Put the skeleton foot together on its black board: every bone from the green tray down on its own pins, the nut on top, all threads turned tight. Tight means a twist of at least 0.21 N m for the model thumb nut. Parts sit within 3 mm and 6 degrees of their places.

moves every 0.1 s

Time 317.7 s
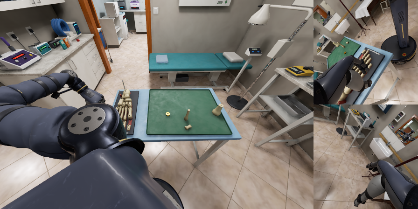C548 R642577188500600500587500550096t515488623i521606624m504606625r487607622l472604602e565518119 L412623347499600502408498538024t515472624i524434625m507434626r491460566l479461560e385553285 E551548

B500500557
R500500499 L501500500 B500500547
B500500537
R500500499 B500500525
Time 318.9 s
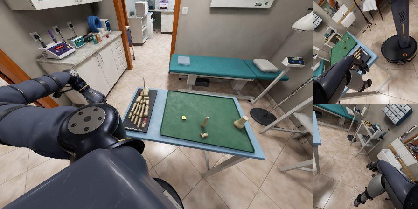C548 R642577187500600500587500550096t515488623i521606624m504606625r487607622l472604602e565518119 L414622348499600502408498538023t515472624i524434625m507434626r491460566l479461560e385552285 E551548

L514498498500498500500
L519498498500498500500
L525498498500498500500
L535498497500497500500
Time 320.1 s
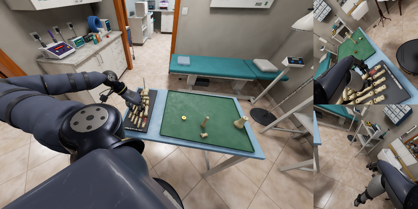C548 R642578187500600500587500550096t515488623i521606624m504606625r487607622l472604602e565518119 L472618343498600501402498518022t515471624i524435625m507435626r491460566l479461560e390549303 E551548

L563496495500494499500
L563496495500493499500
L563496495500493499500
L564496495500494499500
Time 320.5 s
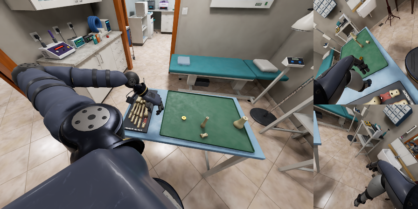C548 R642578187500600500587500550096t515488623i521606624m504606625r487607622l472604602e565518119 L498617341499600500400499509022t515471624i524435625m507435626r491460566l479461560e401550325 E551548

L564496495500494499500
L563496495500493499500
L563496495501493499500
L563496496501493500500
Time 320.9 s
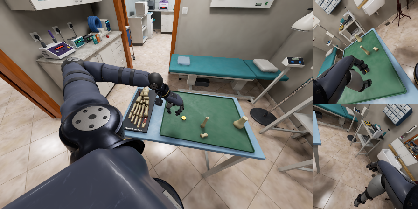C548 R642578187500600500587500550096t515488623i521606624m504606625r487607622l472604602e565518119 L525616338499600500400499500022t515471624i524435625m507435626r491460566l479461560e423555345 E551548

L563496496500493500500
L563496495500494499500e567507524
L563496496501494499500e566504518
L561495496501494499500e563502512
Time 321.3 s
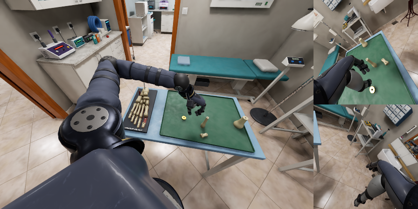C548 R642578187500600500587500550096t515488623i521606624m504606625r487607622l472604602e565518119 L552614336500600500400499491022t515471624i524435625m507435626r491460566l479461560e451558356 E551548

L555497496501494499500
L538505497501495500500
L521511499
L508510501
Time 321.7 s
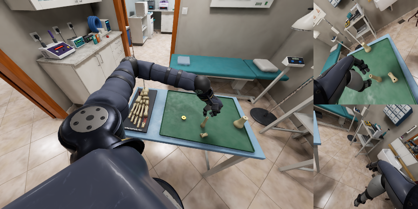C548 R642578187500600500587500550096t515488623i521606624m504606625r487607622l472604602e564518119 L570615335499600500401499484022t515471624i524435625m507435626r491460566l479461560e469560358 E551548

hold
hold
hold
L500506500
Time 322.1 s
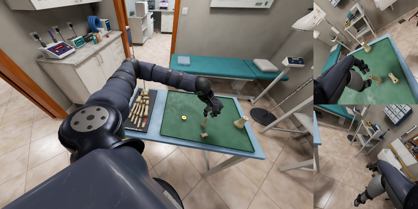C548 R642577187500600500587500550096t515488623i521606624m504606625r487607622l472604602e565518119 L571616335500600500401500484022t515471624i524435625m507435626r491460566l479461560e470561357 E551548

L500512500
L500514500
L500512500
L500510500
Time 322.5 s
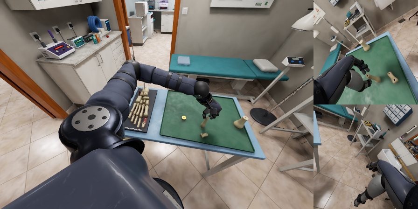C548 R642577187500600500587500550096t515488623i521606624m504606625r487607622l472604602e565518118 L571621335500600500401500484022t515471624i524435625m507435626r491460566l479461560e471563357 E551548

L500509500
L499506500
hold
hold
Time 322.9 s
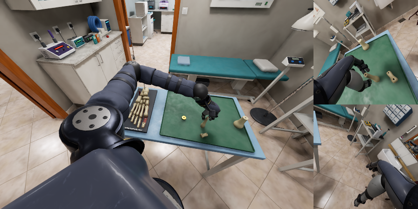C548 R642577187500600500587500550096t515488623i521606624m504606625r487607622l472604602e565518119 L570624335500600500401500484022t515471624i524435625m507435626r491460566l479461560e470564357 E551548

hold
Lt500495500i500505500m500506500
hold
Lt500495500i500506500m500506500
Lt500495500i500506500m500506500
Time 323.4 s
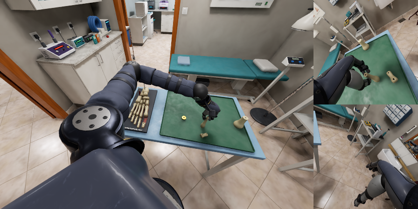C548 R642577187500600500587500550096t515488623i521606624m504606625r487607622l472604602e565518119 L570624335500600500401500484012t515467624i524440626m507441626r491460566l479461560e470564357 E551548

Lt500496500i500506500m500506500
Li500506500m500506500
Lt500496499i499502499m499502499
Lt501491497i499503498m499502498r499499498l500500498
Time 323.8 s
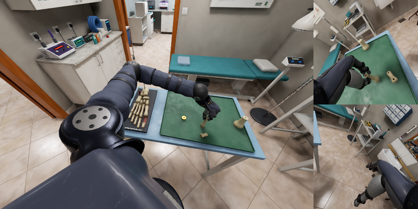C548 R642577187500600500587500550096t515488623i521606624m504606625r487607622l472604602e565518119 L570623335500600500401500484007t515466625i525444626m507445627r491460566l479461560e470564357 E551548

Lt501489496m499502497r500500497l501500497
Lt501489497i499506499m500505498
Li498507498r500500497l501499497
Lt500492498r500500497
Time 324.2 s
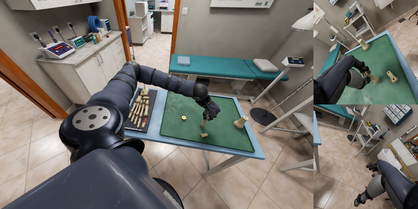C548 R642577187500600500587500550096t515488623i521606624m504606625r487607622l472604602e565518119 L570624335500600500401500484005t515464624i524443626m506445626r491460562l479461556e470564357 E551548

Lt500491497l500500498
Lr500500497l500500498
hold
Li499504499m500502499l501500501
hold
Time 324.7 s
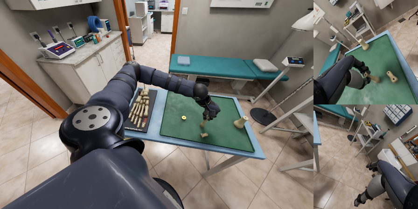C548 R642577187500600500587500550096t515488623i521606624m504606625r487607622l472604602e565518119 L570624335500600500401500484005t515464624i524444626m506445626r491460559l479460554e470564357 E551548

hold
Li499505498m500503498
Lt500492498
Lm500503499
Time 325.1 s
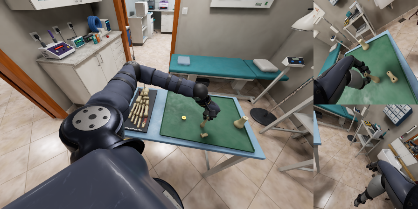C548 R642577187500600500587500550096t515488623i521606624m504606625r487607622l472604602e565518119 L570624335500600500401500484005t515464624i524443626m506444625r491460559l479460555e470564357 E551548

hold
hold
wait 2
L500494500
L500489500
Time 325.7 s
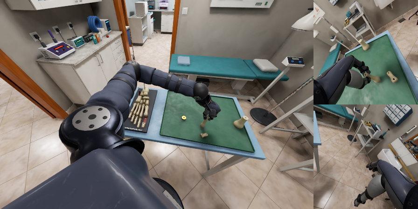C548 R642577187500600500587500550096t515488623i521606624m504606625r487607622l472604602e565518119 L570622335500600500401500484005t515464624i524443626m506444626r491460559l479460555e470564357 E551548

L500486500
L498486501500499500500
L492484503500496500500
L485483505500494500500
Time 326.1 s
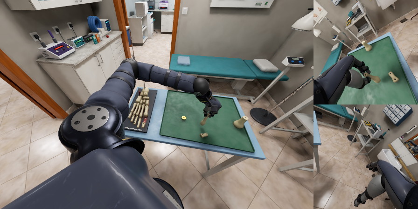C548 R642577187500600500587500550096t515488623i521606624m504606625r487607622l472604602e565518119 L568616336500600500402500481005t515464624i524443626m506444626r491460559l479460555e468562357 E551548

L477480508500491500500
L470475511500488500500
L462469514500484500500e463485498
L457466516499482500500e460484495
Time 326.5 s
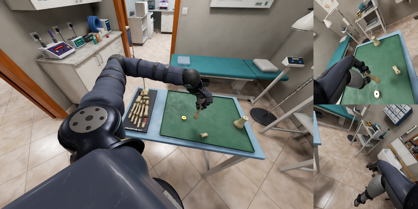C548 R642578187500600500587500550096t515488623i521606624m504606625r487607622l472604602e565518119 L554605341501600500408501461005t515463624i524443626m506444626r491460559l479460555e456557357 E551548

L455463516500481500500e458485493
L454463516500481500500e459488489
L454464518500480500500e461488487
L454466519500480500500
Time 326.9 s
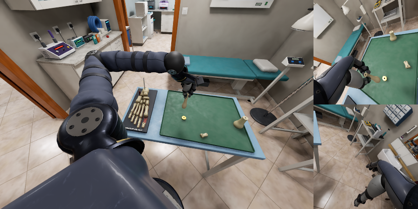C548 R642578187500600500587500550096t515488623i521606624m504606625r487607622l472604602e565518119 L535589348502600501423502437005t515463624i524443626m506444626r491460559l479460555e438551353 E551548

L453467521500479501500
L452469524500479501500
L453472528500478500500
L453476530500477500500
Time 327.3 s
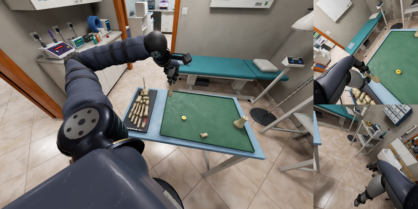C548 R642577187500600500587500550096t515488623i521606624m504606625r487607622l472604602e565518119 L514576359502600501447502415005t515463624i524443626m506444626r491460559l479460555e423550345 E551548

L453480533500477501500
L453483536500477501500
L454487539500476500500
L455492541500476500500
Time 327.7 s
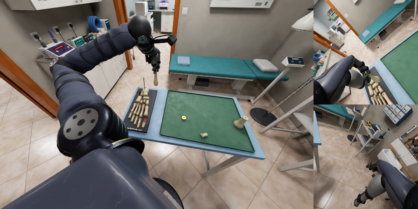C548 R642577187500600500587500550096t515488623i521606624m504606625r487607622l472604602e565518119 L494570374502600502479502402005t515463624i524443626m506444626r491460559l479460555e414552339 E551548

L457496543501476501500
L458500545501477501500
L459507544501477500500
L460515543501477500500e494503496
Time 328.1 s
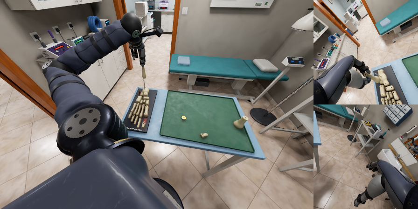C548 R642578187500600500587500550096t515488623i521606624m504606625r487607622l472604602e565518119 L478570390501600503509502400005t515463624i524443626m506444626r491460559l479460555e410552335 E551548

L464527538501480501500e495503496
L471538532501484501500e494502495
Re500500499 L481547521501489501500e494502494
L490550511501494500500
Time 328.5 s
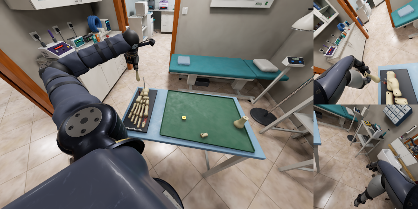C548 R642577187500600500587500550096t515488623i521606624m504606625r487607622l472604602e565518118 L465588404500600503533503406005t515463624i524443626m506444626r491460559l479460555e408553333 E551548

L497542504
L499531501
L500517500
hold
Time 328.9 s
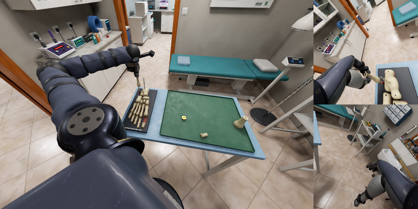C548 R642577187500600500587500550096t515488623i521606624m504606625r487607622l472604602e565518118 L464599405500600504534504406005t515463624i524443626m506444626r491460559l479460555e407553332 E551548

hold
hold
hold
L501502500499500502500
L501504500499500503500
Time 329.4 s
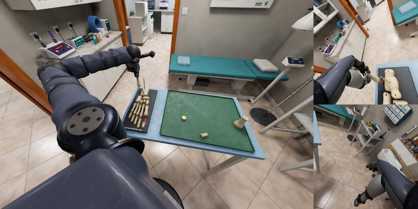C548 R642577187500600500587500550096t515488623i521606624m504606625r487607622l472604602e565518118 L465599405499600503534503406005t515463624i524443626m506444626r491460559l479460555e407553332 E551548

L501505500
L500504500500500501500
L500504500
L500504500
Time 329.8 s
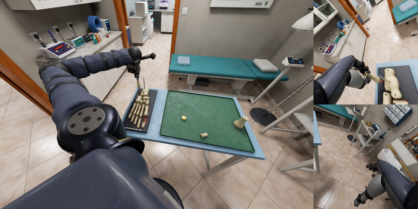C548 R642577187500600500587500550096t515488623i521606624m504606625r487607622l472604602e565518118 L465601405497600503534504406005t515463624i524443626m506444626r491460559l479460555e408553333 E551548

hold
L500501500
hold
hold
L500504499
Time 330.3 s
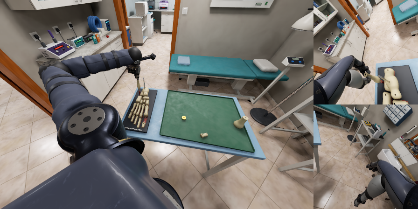C548 R642577187500600500587500550096t515488623i521606624m504606625r487607622l472604602e565518118 L465602405497600503534504406005t515463624i524443626m506444626r491460559l479460555e408553333 E551548

L500508500
L500511500
L500513500
L500514500
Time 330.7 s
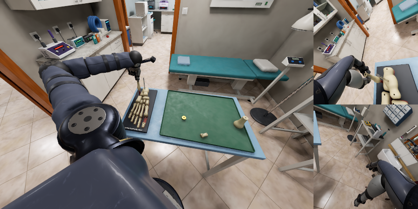C548 R642577187500600500587500550096t515488623i521606624m504606625r487607622l472604602e565518118 L465606405497600503534504406005t515463624i524443626m506444626r491460559l479460555e408553333 E551548

L499513500
L499508499
hold
hold
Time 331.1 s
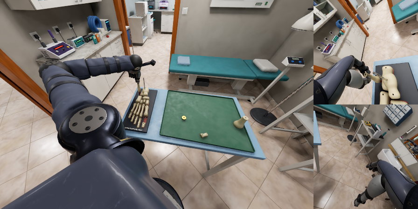C548 R642577187500600500587500550096t515488623i521606624m504606625r487607622l472604602e565518118 L464610404497600503534504406005t515463624i524443626m506444626r491460559l479460555e408553333 E551548

hold
Lt500496499i500502499m500501499
Lt500499500i500501500m500501500
Lt500502500i500498500m500498500
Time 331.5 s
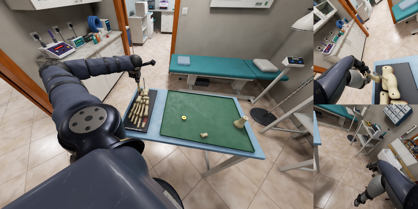C548 R642577187500600500587500550096t515488623i521606624m504606625r487607622l472604602e565518118 L464610404497600503534504406006t515464625i525442626m506444626r491460559l479460555e408553333 E551548

Lt500503500i499497500m500497500
Lt500504500i500496500m500496500
Lt500505500i500495500m500494500r500500502l500500501
Lt500502500i500497500l500500502
